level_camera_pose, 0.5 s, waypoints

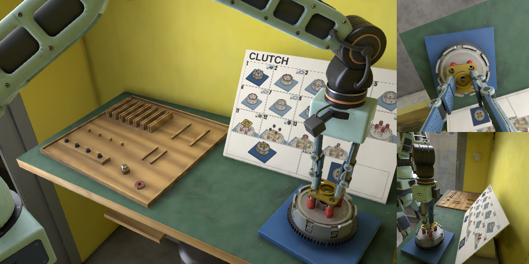R 228 470 523, 0 100 0, -82 0 57, 32. Base. Camera 610, -3 54 84, 100 6 0
R557618381500600500418500557032 B500500500

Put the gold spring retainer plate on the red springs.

R557618381500600500418500557026
